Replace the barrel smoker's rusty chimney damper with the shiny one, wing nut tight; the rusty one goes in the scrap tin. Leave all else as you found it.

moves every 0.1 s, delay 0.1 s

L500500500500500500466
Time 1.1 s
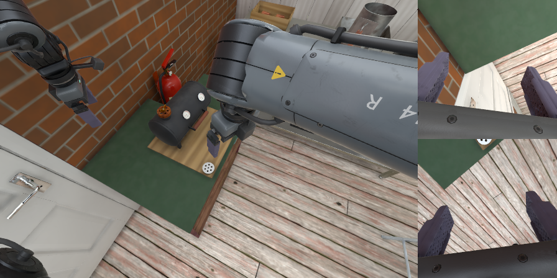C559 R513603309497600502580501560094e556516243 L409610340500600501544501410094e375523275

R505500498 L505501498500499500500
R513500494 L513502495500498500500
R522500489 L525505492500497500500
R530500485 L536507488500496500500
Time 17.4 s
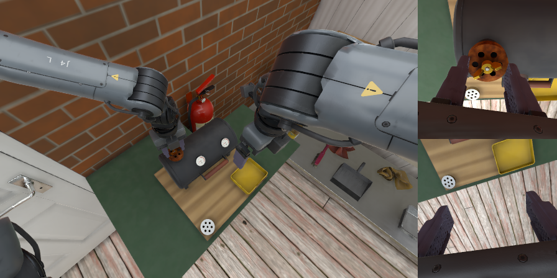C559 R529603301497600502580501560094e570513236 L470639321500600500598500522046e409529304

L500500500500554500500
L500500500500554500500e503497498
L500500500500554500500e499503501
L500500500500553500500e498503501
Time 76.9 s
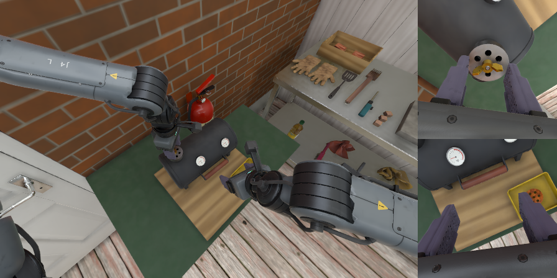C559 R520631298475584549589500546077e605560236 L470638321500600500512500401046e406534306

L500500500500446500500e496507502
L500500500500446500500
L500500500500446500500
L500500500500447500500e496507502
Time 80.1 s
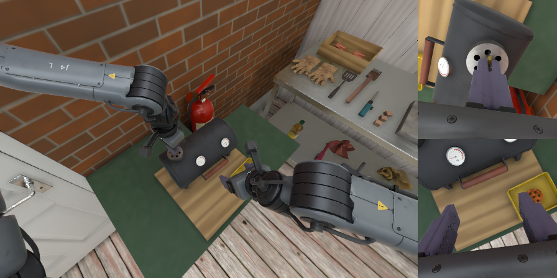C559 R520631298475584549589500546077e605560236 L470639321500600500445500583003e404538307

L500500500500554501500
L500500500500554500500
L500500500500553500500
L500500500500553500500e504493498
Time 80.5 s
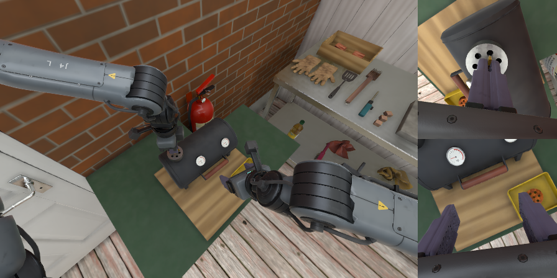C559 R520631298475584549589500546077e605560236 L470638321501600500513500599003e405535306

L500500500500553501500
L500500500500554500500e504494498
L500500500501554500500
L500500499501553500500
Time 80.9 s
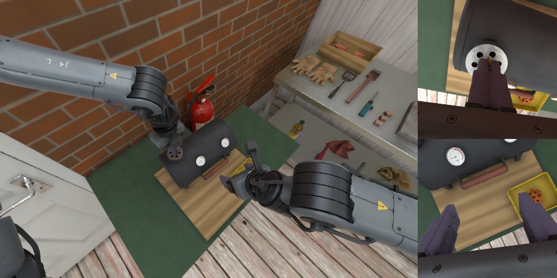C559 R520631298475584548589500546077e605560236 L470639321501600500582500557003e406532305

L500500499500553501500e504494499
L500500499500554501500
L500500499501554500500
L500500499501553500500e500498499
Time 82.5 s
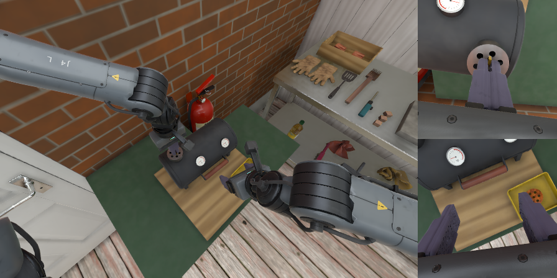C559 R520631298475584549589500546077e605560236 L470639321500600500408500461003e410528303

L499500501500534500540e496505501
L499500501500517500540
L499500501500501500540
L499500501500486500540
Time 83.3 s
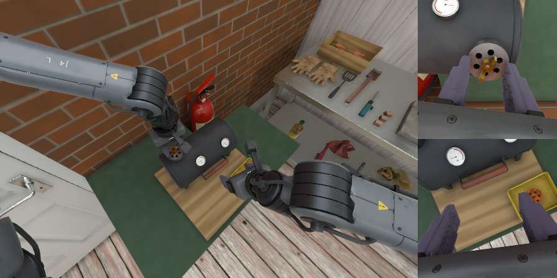C559 R520631298475584549589500546077e605560236 L470639321500600500435500424046e407531305

L500500500500447500500e495508503
L500500500500446500500
L500500500500446500500
L500500500500446500500e496508503
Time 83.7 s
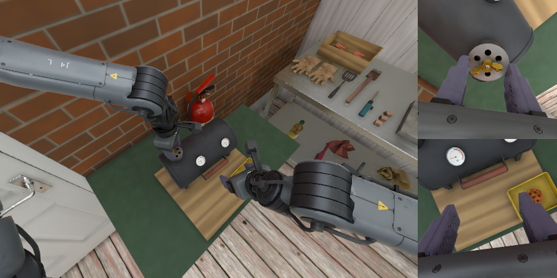C559 R520631298475584549589500546077e605560236 L470639321500600500502500400046e406534306

L500500500500446500500
L500500500500447500500
L500501500500447500500e497507502
L500500500500446500500
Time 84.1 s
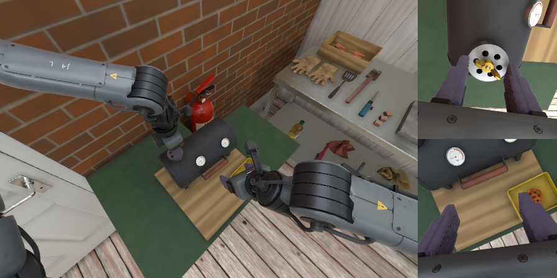C559 R520631298475584548589500546077e605560236 L470639321500600500575500434046e404538307

L500500500500446500500
L500500500500446500500e501497499
L500500500500446500500
L500500500500446500500
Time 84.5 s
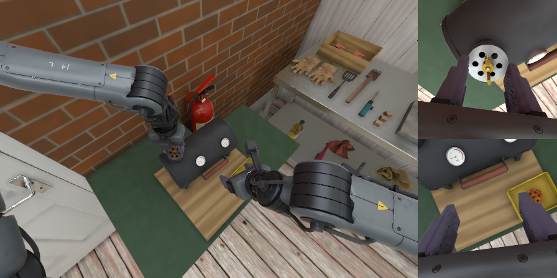C559 R520631298475584549589500546077e605560236 L470639321500600500599500511046e404538307

L500500500500446500500
L500500500500446500500e501499500
L500500500500447500500
L500500500500447500500
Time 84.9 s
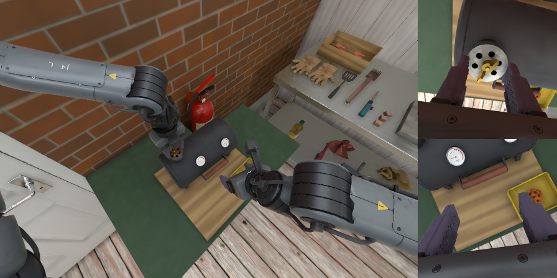C559 R520631298475584549589500546077e605560236 L470639321500600500560500580046e404538307

L500500500500446500500
L500500500500446500500e502497499
L500500500500446500500
L500500500500446500500
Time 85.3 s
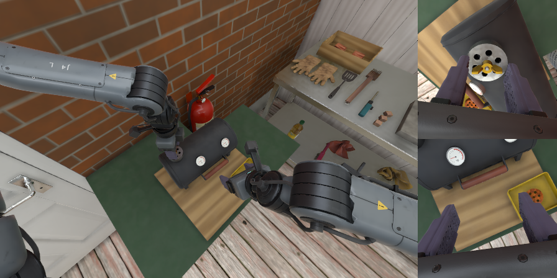C559 R520631298475584548589500546077e605560236 L470639321500600500481500598046e404538307

L500500500500446500500
L500500500500446500500
L500500500500448500460e500499500
L500500500500459499460
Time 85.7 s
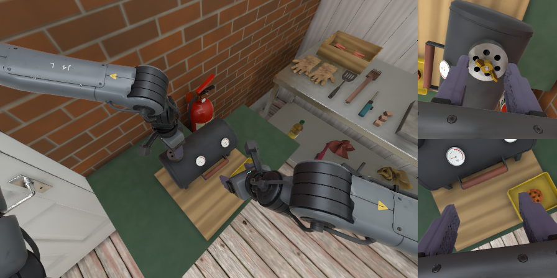C559 R520631298475584549589500546077e605560236 L470639321500600500415500553046e404539307

L500500500500472499460
L500500499500486500500
L500500500500496500500
L500500500500499500462
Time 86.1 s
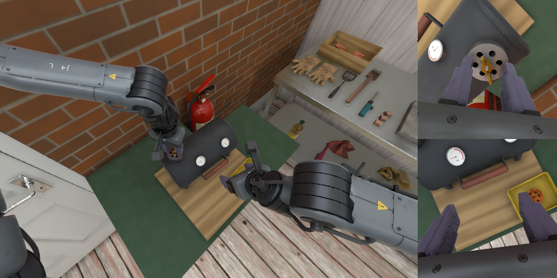C559 R520631298475584549589500546077e605560236 L470639321500600500404500529023e403539307

L500500500
hold
hold
L500500501500514500500
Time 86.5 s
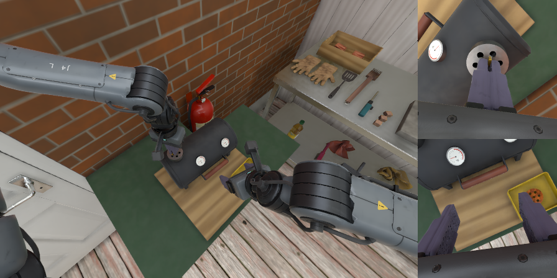C559 R520631298475584548589500546077e605560237 L470639321500600500405500532003e403539307

L500500501500530500500
L500500501500541500500
L500500501500550500500
L500500501500554500500
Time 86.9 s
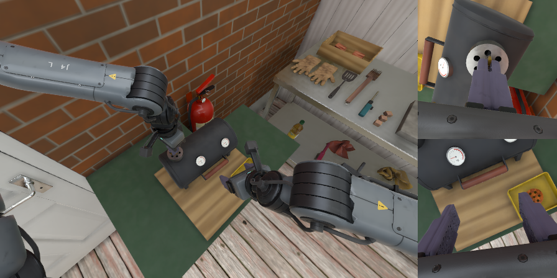C559 R520631298475584548589500546077e605560237 L470639321501600500445500584003e404536306

L500500500500554501500
L500500500500554501500
L500500500500554500500e504494498
L500500500500554500500
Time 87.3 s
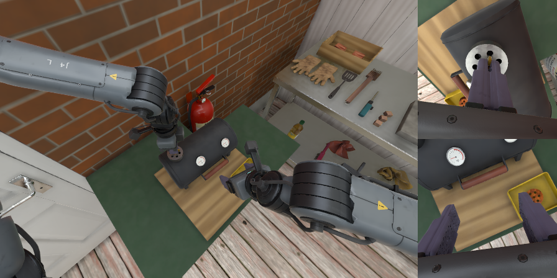C559 R520631298475584549589500546077e605560236 L470639321500600500514500599003e406533305

L500500500500554500500
L500500500501554500500e505493497
L500500499501554500500
L500500499500554501500e503496499
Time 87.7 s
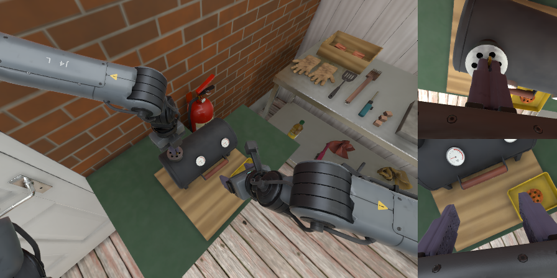C559 R520631298475584549589500546077e605560236 L470639321501600500588500547003e408530304

L500500499500554501500e499503502
L500500499501554500500
L500500499500554500500
L500500499500554500500e500500500
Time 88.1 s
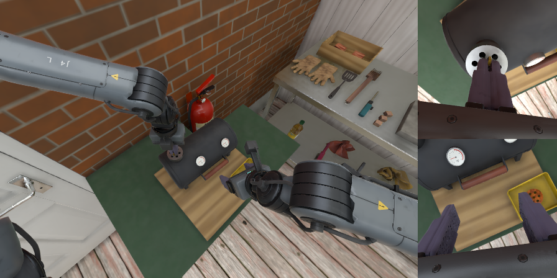C559 R520631298475584549589500546077e605560236 L470639321500600500594500467003e409529304

L499500499500554500500e496505502
L499500499500554500500
L499500499500554500500e498501500
L499500499500554500500e496505501
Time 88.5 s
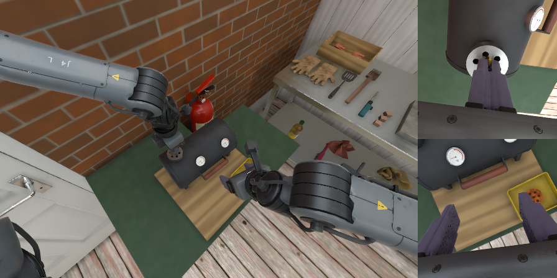C559 R520631298475584549589500546077e605560236 L470639321500600500549500413003e409530304

L499500500500554500500
L499500500500554500500e502495498
L499500500500552500500e498503501
L499500500500545500500e497505502
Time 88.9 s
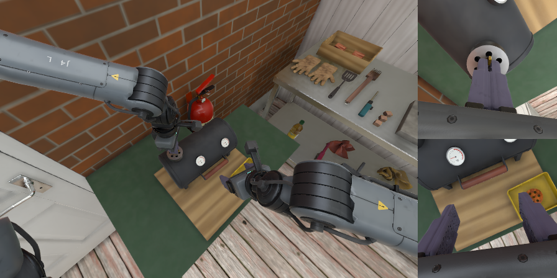C559 R520631298475584549589500546077e605560236 L470639321500600500470500405003e408530304

L499500500500535500500
L499500500500520500500
hold
hold
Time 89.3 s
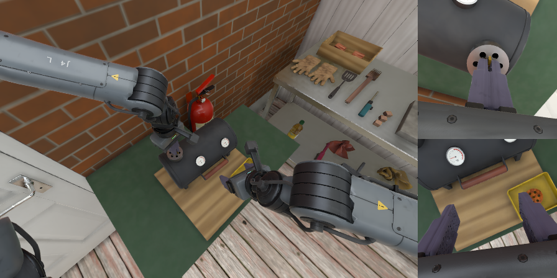C559 R520631298475584549589500546077e605560236 L470639321500600500441500419003e409529304

L499500500500509500500
L499500500500517500500
L499500500500524500500
L499500501500529500500e502498499
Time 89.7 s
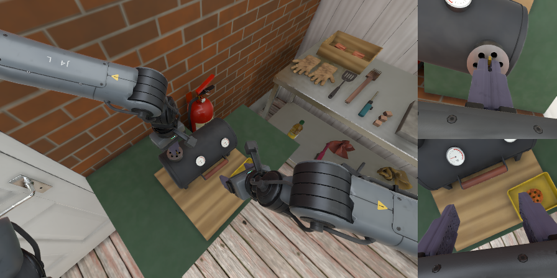C559 R520631298475584549589500546077e605560236 L470639321500600500422500438003e409528303

L499500501500527500500
L499500501501521500500
L499500501501513500500
hold
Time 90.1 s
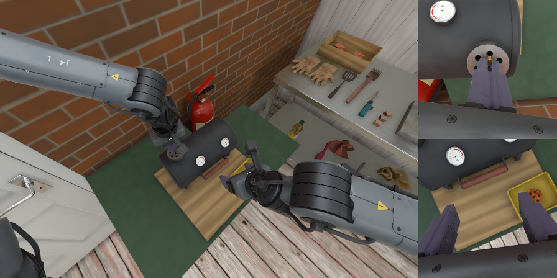C559 R520631298475584548589500546077e605560237 L470639321501600500410501457003e410527303

hold
L499500501500503501540
L499500501500503501540
L499500501501502500540
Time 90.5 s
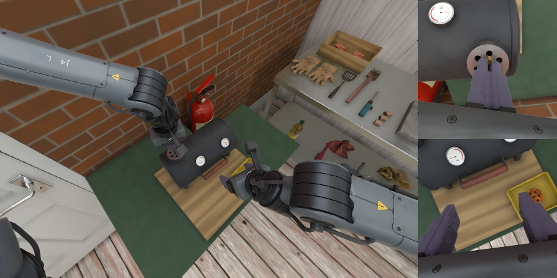C559 R520631298475584549589500546077e605560237 L470639321500600500409500459009e410527303

L499500501501502500540
L500500500500502500534
L501500500500501500500
L500500500
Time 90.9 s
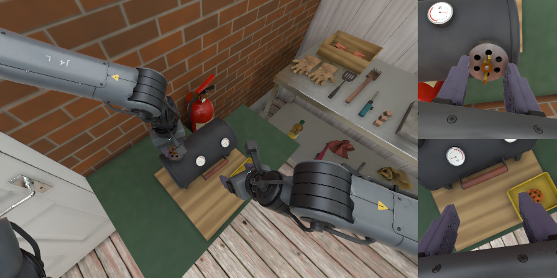C559 R520631298475584549589500546077e605560236 L470639321500600500408500460050e410527303

hold
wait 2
L500498500
L500491500e493503500
L499482500e487504498
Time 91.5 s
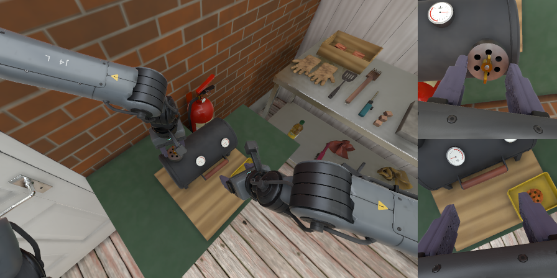C559 R520631298475584549589500546077e605560236 L470637321500600500408500460050e409528303

L493471501e482496490
L485462501e478489483
L477462502
L473468502
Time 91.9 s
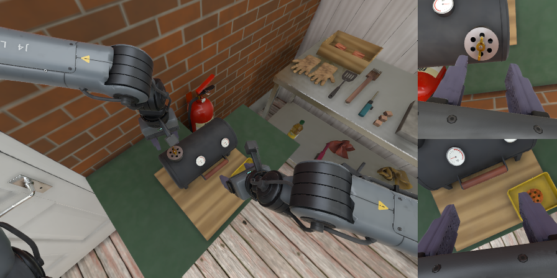C559 R520631298475584549589500546077e605560236 L463622322501600501408501460050e398524296

L477477501e481492482
L485484501
L493492501
hold
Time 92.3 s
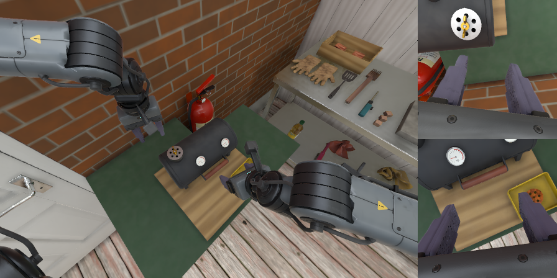C559 R520631298475584549589500546077e605560236 L456615322501600500408501460050e392522290

hold
hold
hold
hold
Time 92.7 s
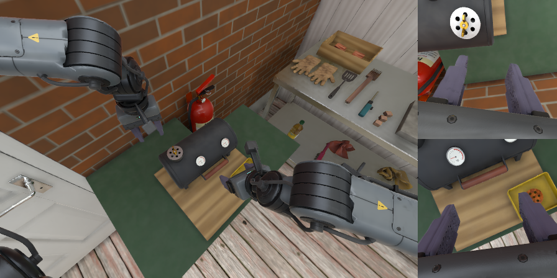C559 R520631298475584549589500546077e605560236 L456615322500600500408500460050e392522290

hold
hold
hold
hold
